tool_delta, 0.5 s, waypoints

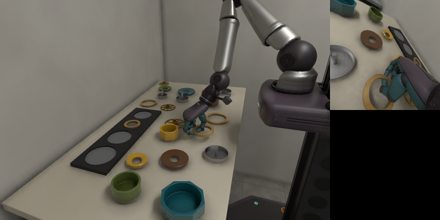R 98 466 749, 0 100 0, -95 0 -31, 1, tips 18 34 106, 19 56 108, 7 44 63, -10 42 57, -22 42 51. Base. Camera 490, -2 42 91, 100 5 0

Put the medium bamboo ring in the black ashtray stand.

R439537464498499509499t501504498i501495498m500500500r500500500l500500500 B500500500
